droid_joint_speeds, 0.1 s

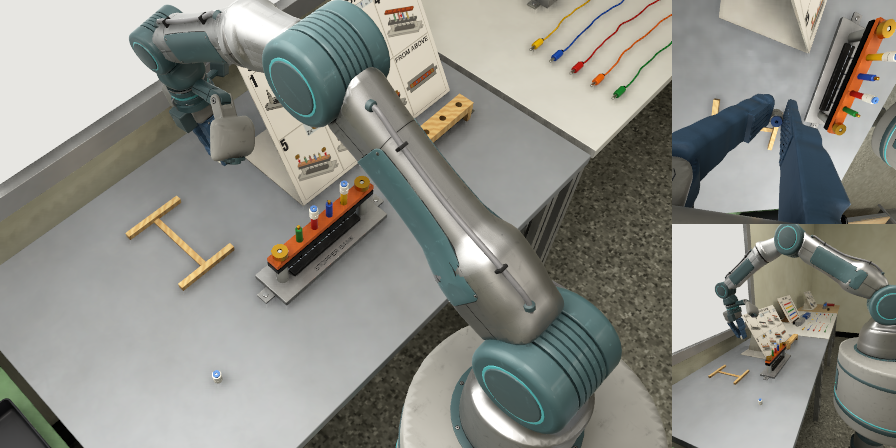R joints -5 52 72 -9 68 -87, 663 23 178, -19 -16 -97, -97 -9 21, 13. Torso joints 276. Camera -98 416 1187, 43 -36 -82, -64 -77 0

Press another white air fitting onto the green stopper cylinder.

[0.02, -0.47, 0.99, -0.04, -0.52, 0.07, 1.00, 0.000]
